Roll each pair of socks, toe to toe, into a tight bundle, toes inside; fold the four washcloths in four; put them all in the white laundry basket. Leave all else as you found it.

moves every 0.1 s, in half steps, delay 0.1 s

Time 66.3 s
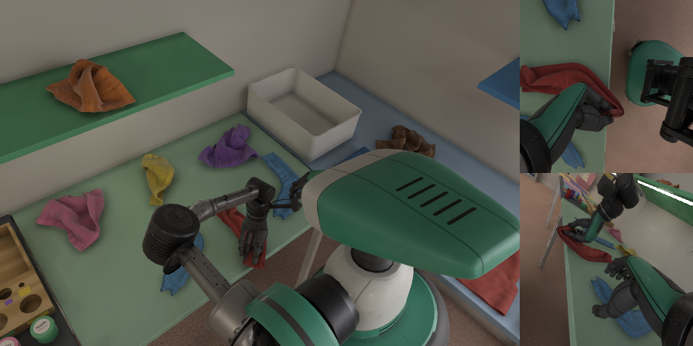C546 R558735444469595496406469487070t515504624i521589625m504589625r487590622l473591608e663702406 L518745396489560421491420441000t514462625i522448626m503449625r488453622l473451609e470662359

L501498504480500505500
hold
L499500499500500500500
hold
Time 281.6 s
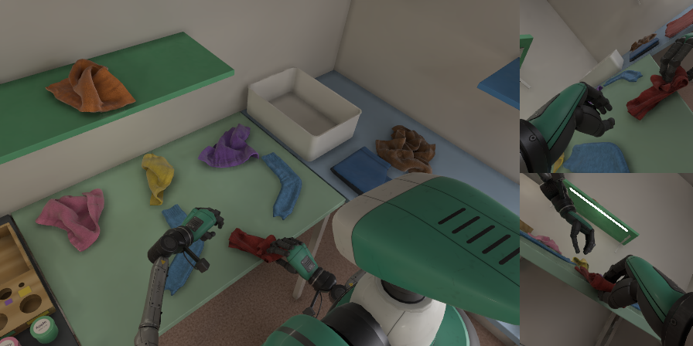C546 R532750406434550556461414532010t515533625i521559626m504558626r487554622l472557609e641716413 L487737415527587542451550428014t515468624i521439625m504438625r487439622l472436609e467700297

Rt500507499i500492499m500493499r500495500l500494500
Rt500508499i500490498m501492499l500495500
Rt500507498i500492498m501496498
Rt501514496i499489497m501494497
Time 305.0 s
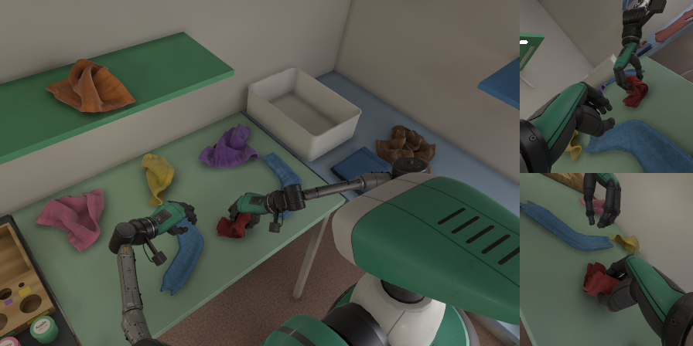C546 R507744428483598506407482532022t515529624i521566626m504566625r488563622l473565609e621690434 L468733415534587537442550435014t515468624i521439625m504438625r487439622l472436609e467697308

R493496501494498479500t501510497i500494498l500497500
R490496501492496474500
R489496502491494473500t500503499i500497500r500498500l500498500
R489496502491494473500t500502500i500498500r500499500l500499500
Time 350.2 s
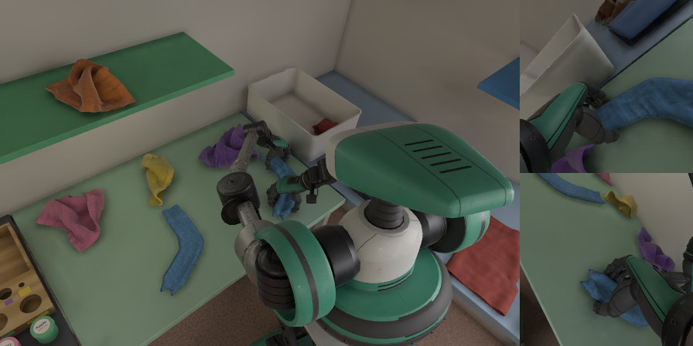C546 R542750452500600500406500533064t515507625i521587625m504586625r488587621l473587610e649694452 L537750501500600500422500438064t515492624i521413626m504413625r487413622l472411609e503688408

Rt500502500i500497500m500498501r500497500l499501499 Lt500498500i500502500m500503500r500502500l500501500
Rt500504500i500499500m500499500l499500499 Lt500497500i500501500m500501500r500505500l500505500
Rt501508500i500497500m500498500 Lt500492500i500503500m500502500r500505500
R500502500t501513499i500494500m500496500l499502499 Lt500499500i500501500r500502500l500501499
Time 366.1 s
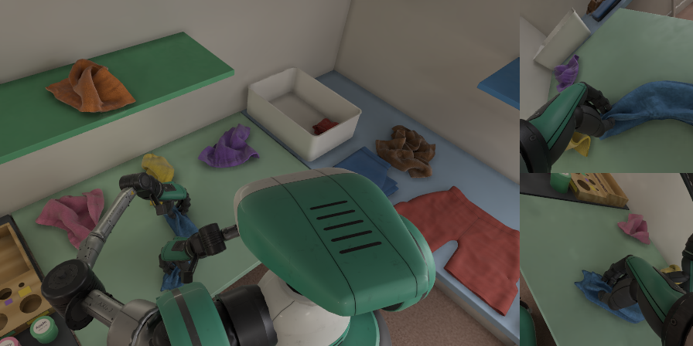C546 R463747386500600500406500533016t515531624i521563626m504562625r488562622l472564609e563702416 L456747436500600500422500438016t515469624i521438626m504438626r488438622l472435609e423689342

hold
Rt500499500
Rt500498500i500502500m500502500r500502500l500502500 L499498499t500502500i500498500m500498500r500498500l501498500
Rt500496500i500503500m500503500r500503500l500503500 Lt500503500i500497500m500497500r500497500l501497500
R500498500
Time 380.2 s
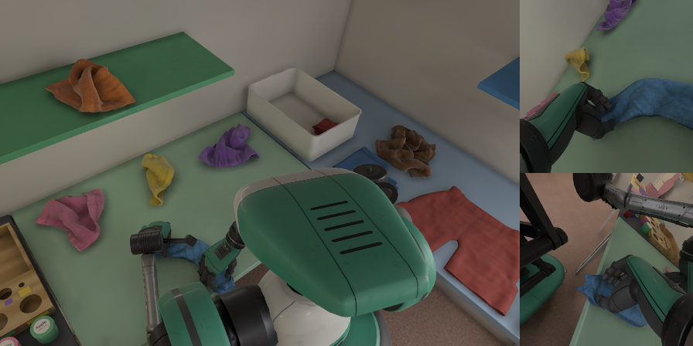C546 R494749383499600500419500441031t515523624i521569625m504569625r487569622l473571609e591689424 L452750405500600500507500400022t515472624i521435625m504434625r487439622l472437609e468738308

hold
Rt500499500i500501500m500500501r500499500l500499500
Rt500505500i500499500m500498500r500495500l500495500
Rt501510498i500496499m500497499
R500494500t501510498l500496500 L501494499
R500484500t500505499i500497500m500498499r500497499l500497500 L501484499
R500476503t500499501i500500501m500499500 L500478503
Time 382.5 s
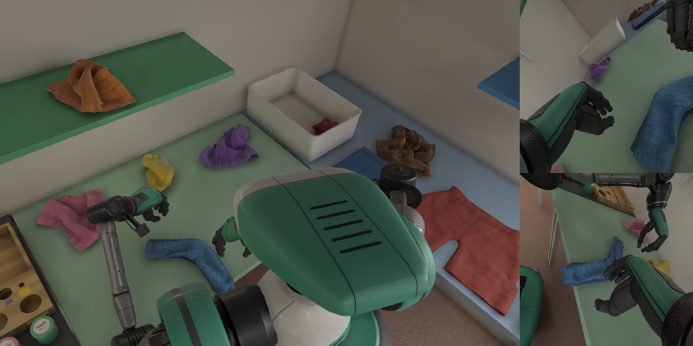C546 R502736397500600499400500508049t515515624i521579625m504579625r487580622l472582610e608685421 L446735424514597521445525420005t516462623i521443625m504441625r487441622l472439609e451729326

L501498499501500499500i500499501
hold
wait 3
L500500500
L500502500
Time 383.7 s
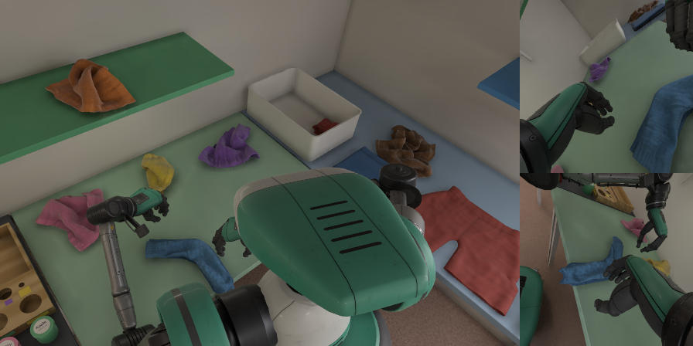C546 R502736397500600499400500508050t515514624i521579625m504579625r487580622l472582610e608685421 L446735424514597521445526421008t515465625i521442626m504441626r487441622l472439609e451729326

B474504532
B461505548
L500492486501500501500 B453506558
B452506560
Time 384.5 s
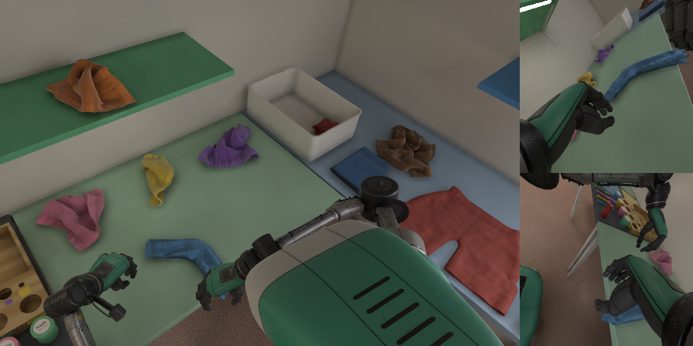C546 R496735358500600500401500483050t515514624i521579625m504579625r487580622l472582610e592685409 L434735370508597524466526410008t515465625i521442626m504441626r487441622l472439609e463729279

hold
hold
L500498500
hold
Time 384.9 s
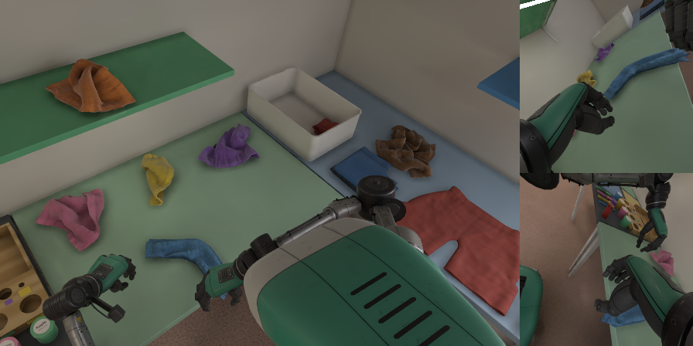C546 R495736359500600499401500483050t515514624i521579625m504579625r487580622l472582610e591685408 L434735371508597524466525409008t515465625i521442626m504441626r487441622l472439609e463729278

hold
hold
hold
hold
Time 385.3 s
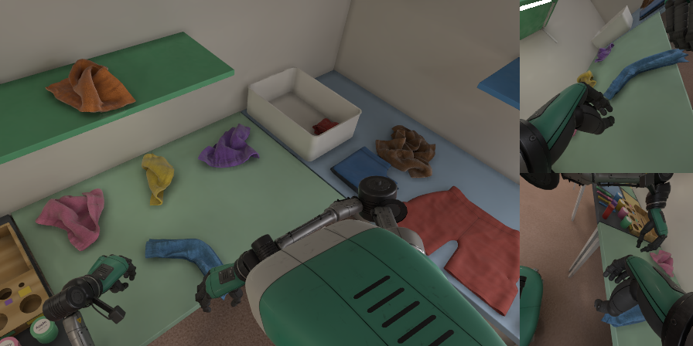C546 R495736358500600499401500483050t515514624i521579625m504579625r487580622l472582610e591685408 L434735371508597524466525409008t515465625i521442626m504441626r487441622l472439609e463729278

R501498501500502500500 L501498501r500501500
R507498513501514499500t500499500i500501500m500501500r500501500l500502500 L506498519504502499500
R510500526500528497500t500497500i500503500m500503500r500503500l500503500 L511500536506506497500
R512500533500534497500 L515502543507506496500
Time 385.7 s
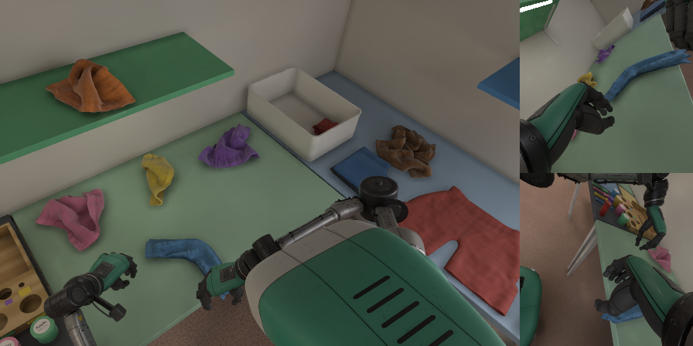C546 R496735360501600500401501490050t515514624i521580625m504580625r487580622l472583610e592685408 L435735373509596526465527410008t515465625i521442626m504441626r487442622l472439609e463729279

R512498533500534497500 L514500544507506496500t500499500m500501500
R513498532502534496500t500498500i500502500m500502500r500502500l500501500 L514498544509506497500e494490522
R512498533502534496500t500498500i500502500m500502500r500502500l500502500 L514500544509506497500e488488517
R512500533502534496500t500498500i500502500r500502500 L513502543509506495500e489488518
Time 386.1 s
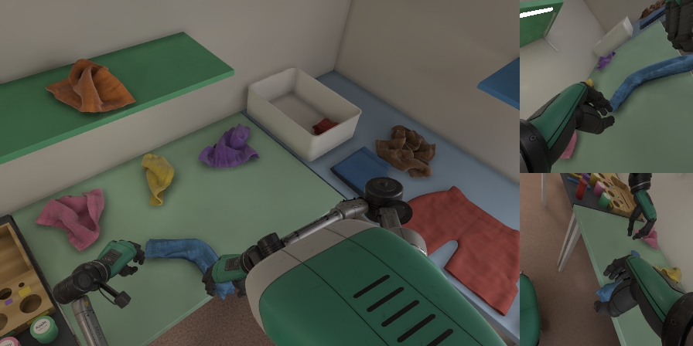C546 R499735368503600499401503516056t515511624i521583625m504583625r487583622l472585610e595685408 L438735383513595530462533414007t515464625i521442626m504442626r487442622l472439609e463727285

R512500530499534496500 L514500542509506495500i500501500l500501500e491488519
R506504521499534496500t500499500 L514502533507506496500e492490512
R500508514497532494500t500499500i500501500m500501500r500501500l500501500 L512506524509506497500e494492508
R496512507497532494500 L509508522509504497500
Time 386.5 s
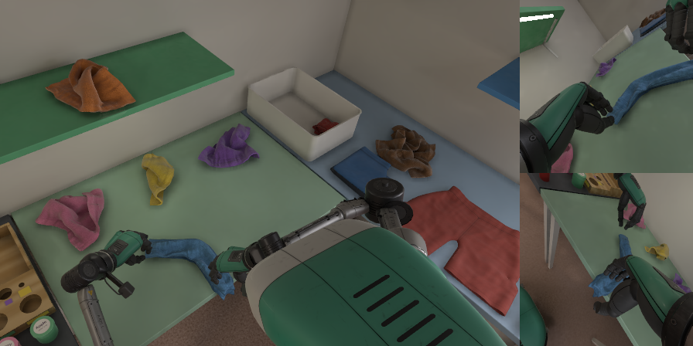C546 R500736373505600497409506540059t515510624i521584625m504584625r487585622l472587610e596685407 L441736392517592534459539417006t515464625i521443626m504442626r487442622l472440609e460725288

R494510508497532494500 L511508520507504496500
R496510507497530494500 L511508520507506496500
R497512508497530494500t500499500 L511508520507506496500m500501500r500501500e495494510
R497512508496532493500 L511510520506506497500e493492507
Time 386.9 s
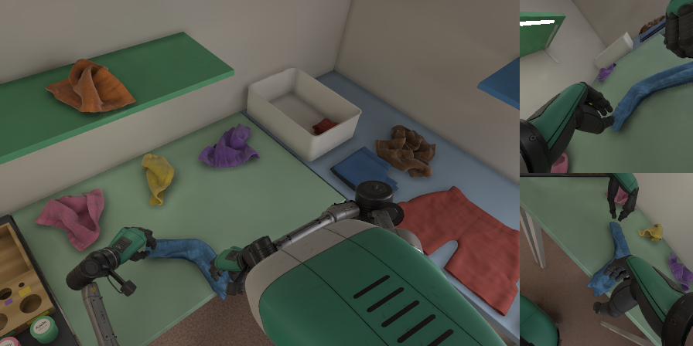C546 R499738375508599493421511560060t515509624i521585625m504585625r487585622l472588610e590688407 L443738396521590539457544422006t515464625i521443626m504442626r487442622l472440609e461724291

R496512507495532494500 L511510520506504497500e494492508
R496510507496530496500 L511508520507504496500e497492511
R497512508497528494500 L509508519507506496500e497492511
R498514504499518496500 L505504512
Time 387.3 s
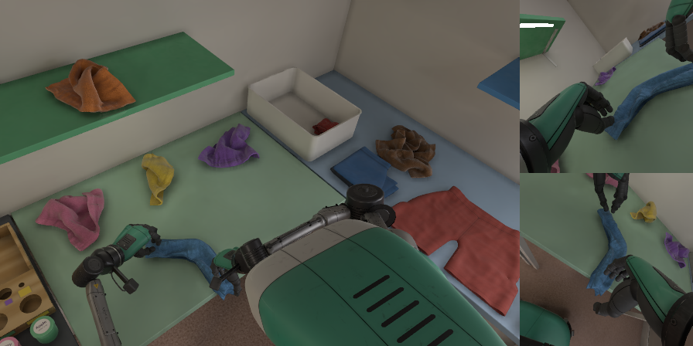C546 R499741376510599487437516576061t515509624i521585625m504585625r487585622l472588610e585691407 L445740401525587542455549426006t515464625i521443626m504443626r487443622l472440609e460722293

R499516501
R500516500 L503498500
R501518499
R500518500
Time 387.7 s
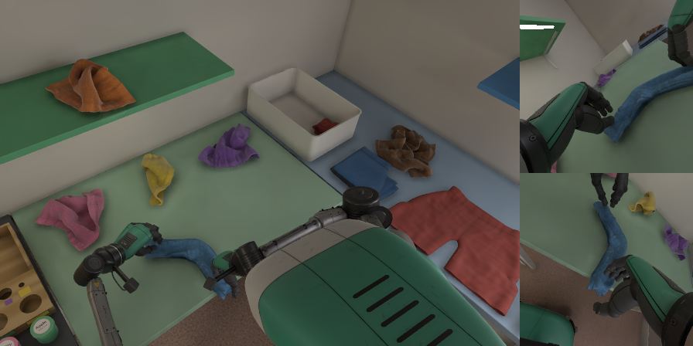C546 R498745377511598486442518579061t515509624i521585625m504585625r487585622l472588610e583693406 L446740402526586543454550427006t515464625i521443626m504443626r487443622l472440609e459721294

R500516500
R504508496501500501500 L500504503
R507502490 L503508506e494496500
R509502489501500501500e501496501 L505508509e490494498
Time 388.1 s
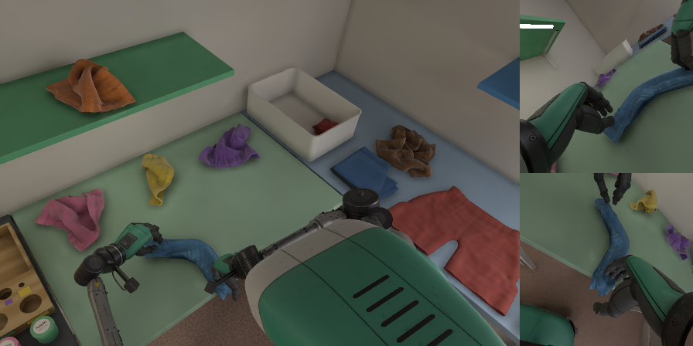C546 R499747376510599487441517579061t515509624i521585625m504585625r487585622l472588610e583694405 L446741403526586543454550427006t515464625i521443626m504443626r487443622l472440609e460721294

R509502489503500503500m500501500 L504508507e492494500
R509500489504500502500 L504510507
R508500488504500502500 L504510507
R505500490508500506500 L504512504
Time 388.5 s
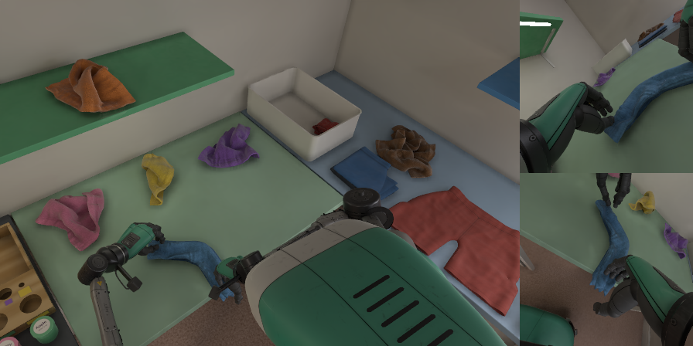C546 R501747374508599489441514580061t515509624i521585625m504585625r487585622l472588610e584694406 L447743404526586543454550427006t515464625i521443626m504443626r487443622l472440609e458720294

R503498494517500512500 L500514500e494498497
R503498497519500515500 L500516500e492498494
R503498494519500515500 L499516499e493498496
R503498494521500513500 L501516499e499500499
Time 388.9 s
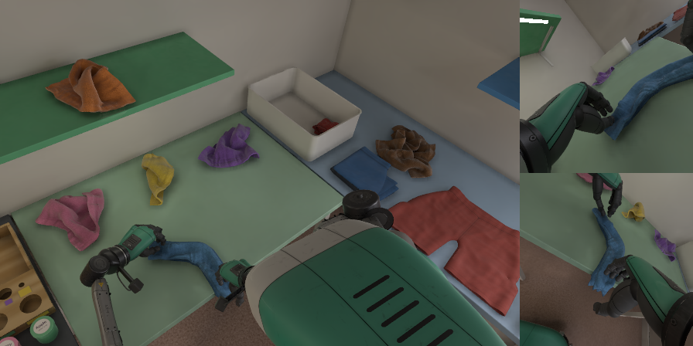C546 R501747373500600500441500580061t515509624i521585625m504585625r487585622l472588610e584695405 L447746405526586543454550427006t515464625i521443626m504443626r487443622l472440609e458720294

R502498496522500515500 L500514500
R501504499523500516500 L500510500
R503508500523500516500
R501510499525500518500
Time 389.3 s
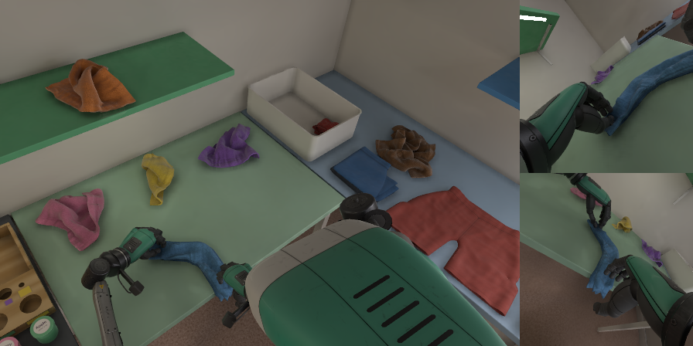C546 R501748373488598517442479579061t515509624i521585625m504585625r487585622l472588610e584697404 L447748405526586543454550427005t515463624i521443626m504443626r487443622l472440609e458720294

R500510500525500518500 Lt499500500
R500510500525500518500e488516492
R500510500526502519500e485514492
R500510500526502519500e485516490
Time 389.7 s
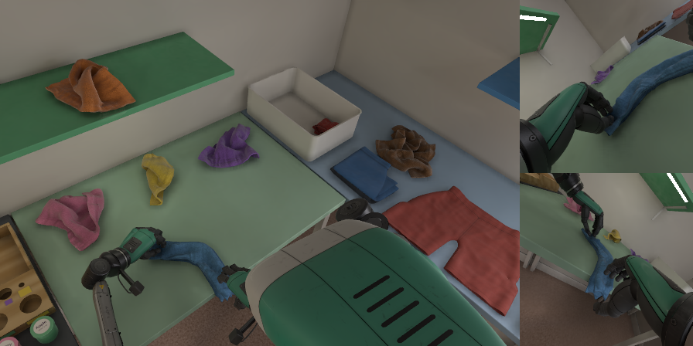C546 R501749374475591534446458573061t515508624i521585625m504585625r487585622l472588610e583701402 L447749405526586543454550427004t515463624i521443626m504443626r487443622l472440609e458720294

R500510500525500518500e488520487 Lt500501500
R499510501525500518500e496528484
R497510503526500519500m500499500e504534480
R498510504526500519500e508534476
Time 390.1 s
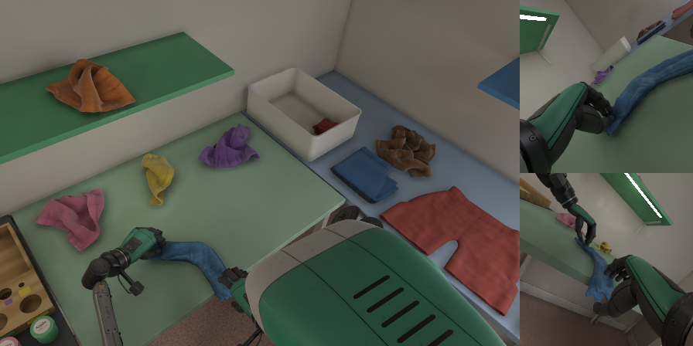C546 R500751375463578550454438563061t515508624i521585625m504585625r487585622l472588610e580706399 L447749405526586543454550427004t515463624i521443626m504443626r487443622l472440609e458720294

R498510504525500518500t500501500e511534476
R497510506525500518500e509532475 Lt500502501
R497512506526500519500t500502500i500499500l501499500e508532473
R496510504526500519500t500501500l500500499e509530472
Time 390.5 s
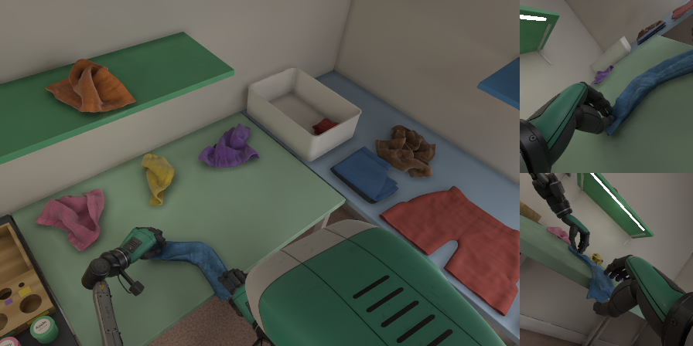C546 R499753376453561564464421550060t515509624i521585625m504585625r487585622l472588610e582713394 L447749405526586543454550427005t515463624i521443626m504443626r487443622l472440609e458720294

R497510503523500516500e508528473
R499506501515500510500l500500499e503516483 Lt500502500
hold
hold
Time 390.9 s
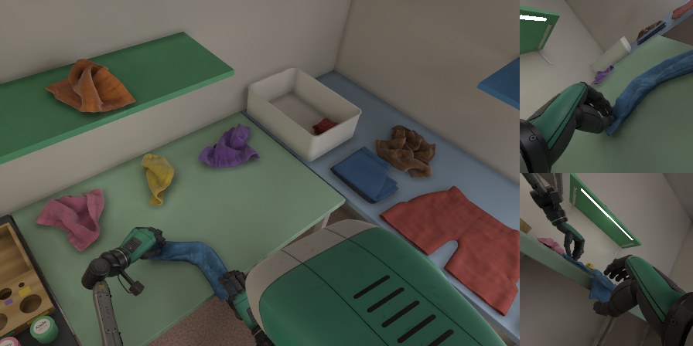C546 R498754377448547571472412538059t515510624i521584625m504585625r487585622l472587609e584718389 L447748405526586543454550427005t515463624i521443626m504443626r487443622l472440609e458720294

R500500500l500500501
R499500501
R496502504501500501500
R491502508e506506495 L500502500
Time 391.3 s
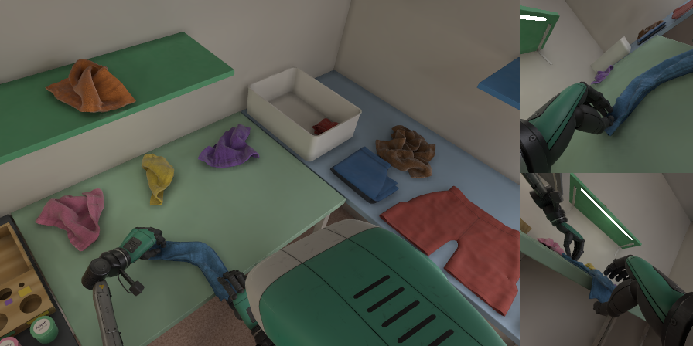C546 R498754377448547571473412538059t515510624i521584625m504585625r487585622l472587609e584718389 L447749405526586543454550427005t515463624i521443626m504443626r487443622l472440609e458720294

R488502508504500502500e509508492 L500504500
R490504510504500502500t500502500i500498500m500498500r500498500l500498500e506508492
R494502505t500505500m500499500r500494500l500494500e507506493
R499496501501500501500t500502500i500498500m500498500r500498500l500499500e510506493
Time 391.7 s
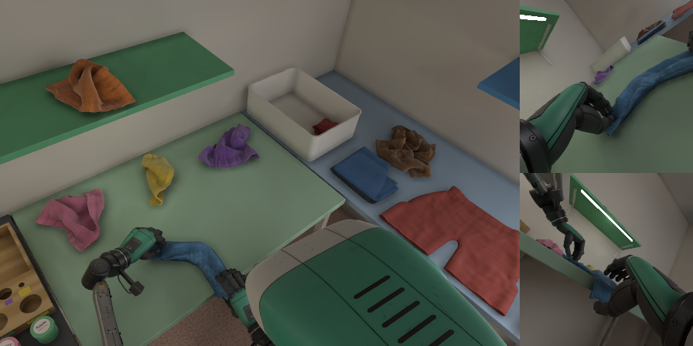C546 R496755379447544572474410536058t515511624i521583625m504584625r487584622l472585610e585720388 L447749405526586543454550427004t515463624i521443626m504443626r487443622l472440609e458720294

Rt500502500r500495500l500496499e512506492
R500496500501500501500t500506500i500496500m500497500r500496500l500496499
R500494500t500502500m500496500r500498500l500498500e510506493 Lt500503501
R501494499501500501500t500503500i500498500m500499500r500497500l500498500e514508492
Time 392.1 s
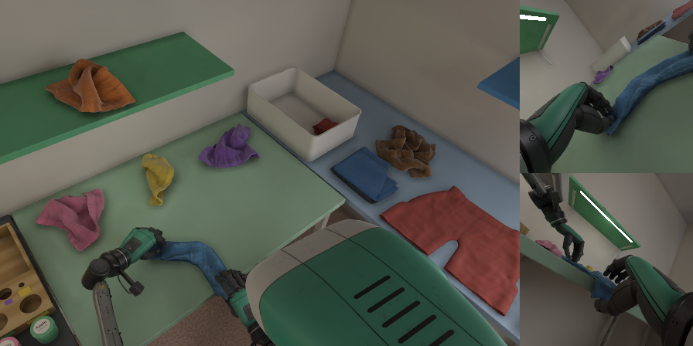C546 R496754379447543573474410535050t515516624i521580625m504582625r487578622l472579609e586721386 L447749405526586543454550427004t515463624i521443626m504443626r487443622l472440609e458720294

R503496497i500498500m500498500
R501494499t500504500i500495500m500495500r500495500l500496500
R502494496t500504500r500496500l500496500 Lt500504501
R502494496t500504500i500495500m500495500r500495500l500495500e510504493
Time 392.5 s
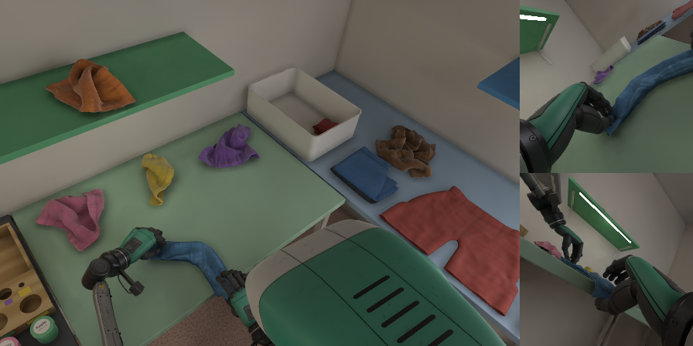C546 R496753378447543573475410534043t515518624i521576625m504577625r487575622l472577609e588722385 L447749405526586543454550427004t515463624i521443626m504443626r487443622l472440609e458720294

R502494496t500504500i500495500m500495500r500496500l500496500
R503494497t500504500i500495500m500495500r500495500l500495500
Rt500504500i500495500m500495500r500495500l500496500
R501498499t500504500i500495500m500495500r500495500l500495500
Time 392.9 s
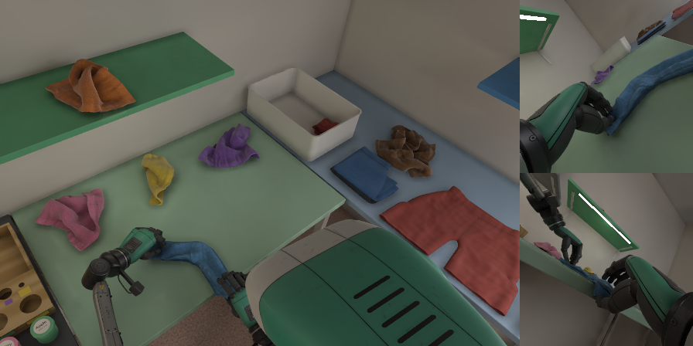C546 R497751378447543573475410534033t515523624i521570625m504571625r487569622l472571609e590722385 L447749405526586543454550427005t515463624i521443626m504443626r487443622l472440609e458720294

R503498497t500504500i500495500m500495500r500495500l500495500
R503498497499500499500t500505500i500495500m500495500r500495500l500495500
R503498497t500505500i500495500m500495500r500495500l500495500
R501496499t500505500i500494500m500495500r500495500l500495500
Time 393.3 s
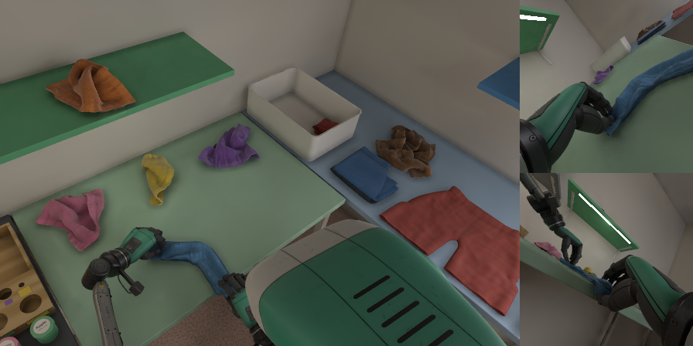C546 R497751377447543573474410535021t515528625i521564626m504565625r487563622l472565609e590722385 L447749405526586543454550427005t515463624i521443626m504443626r487443622l472440609e458720294

R501498499t500505500i500494500m500495500r500496500l500495500 Lt500504502
R501498499t500505500i500494500m500495500r500495500l500495500
R503498497499500499500t499505500i500494500m500495500r500495500l500495500
Rt499505500i500494500m500495500r500495500l501495500 Lt500505501
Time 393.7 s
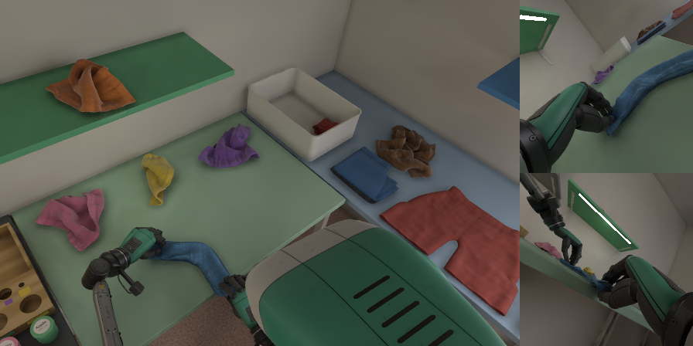C546 R498751377447543573474410535009t516533625i521557626m504559625r487557622l472559609e591722385 L447749405526586543454550427005t515463625i521443626m504443626r487443622l472440609e458720294

Rt500505500i500493500m500495500r500494500l501494500
R499498499t500506500i500493499m500494500r500494500l500494500
Rt500507500i500493498m500494500r500494500l500495500
Rt500507499m500494499l500496500
